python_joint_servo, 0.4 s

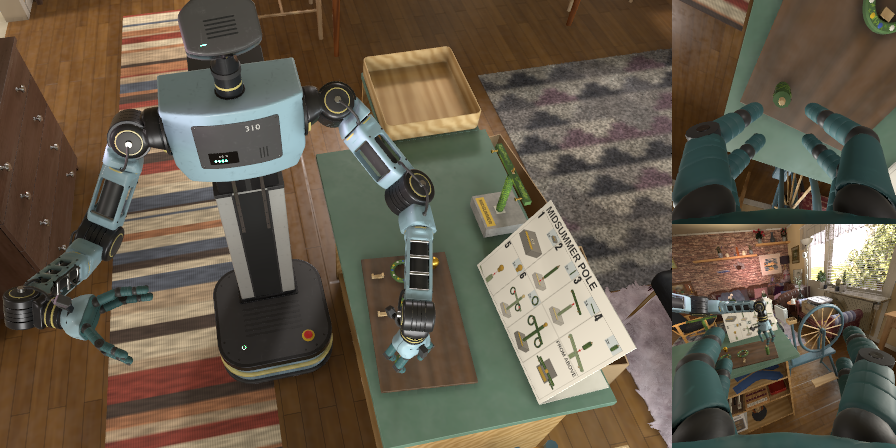R joints 22 27 19 94 -74 91 -140, 515 -237 426, 33 94 -7, 93 -34 -11, 112, tips 19 -66 131, 19 66 131, -19 66 131, -19 -66 131. L joints 54 35 -55 60 -120 86 129, 567 326 109, -1 -1 -100, -38 92 -1, 40, tips 19 28 131, 19 -28 131, -19 -28 131, -19 28 131. Torso joints 832. Base. Camera 1091 53 1444, -58 11 -81, 21 98 -1
right.servo_j([0.390, 0.478, 0.333, 1.639, -1.295, 1.583, -2.444])
right.gripper.move(0.112)
right.move_thumb(0.019, -0.066, 0.131)
right.move_index(0.019, 0.066, 0.131)
right.move_middle(-0.019, 0.066, 0.131)
right.move_ring(-0.019, -0.066, 0.131)
left.servo_j([0.943, 0.619, -0.968, 1.045, -2.100, 1.493, 2.257])
left.gripper.move(0.040)
left.move_thumb(0.019, 0.028, 0.131)
left.move_index(0.019, -0.028, 0.131)
left.move_middle(-0.019, -0.028, 0.131)
left.move_ring(-0.019, 0.028, 0.131)
torso.move(0.832)
base.move(0.000, 0.000, 0.000)

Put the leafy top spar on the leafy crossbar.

right.servo_j([0.391, 0.478, 0.333, 1.638, -1.295, 1.583, -2.444])
left.servo_j([0.942, 0.615, -0.974, 1.044, -2.110, 1.483, 2.264])
